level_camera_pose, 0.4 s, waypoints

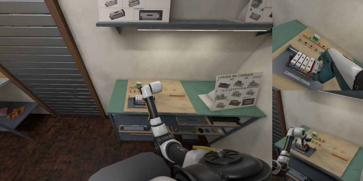R 87 568 522, -11 99 -1, 3 1 100, 28, tips 15 17 124, 14 74 125, 7 45 63, -11 43 56, -22 42 51. Base. Camera 665, 0 69 72, 100 0 0
R522642380489599499503501600028t500500500i500500500m500500500r500500500l500500500 B500500500

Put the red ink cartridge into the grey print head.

R520643380497600499503501600012t500521496i503480496m500499501r501499500l501499501 B500500499
